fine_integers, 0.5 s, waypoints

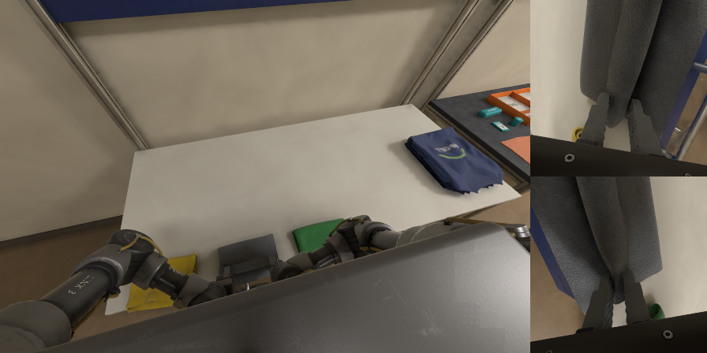R 257 -81 859, 72 0 -70, 70 0 72, 13. L 259 80 859, 72 -1 -69, -69 1 -72, 22. Base. Head -14 54. Camera 121 -18 1603, 56 -14 -81, -25 -97 0
25727,-8097,85911,17530,17454,7410,1330,25944,8049,85926,-17388,17604,-7462,2243,0,0,0,-2483,9499

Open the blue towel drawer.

25576,-8058,86628,17584,17508,7311,4355,25789,8091,86687,-17413,17638,-7413,4400,3,2,-3,-2493,9495
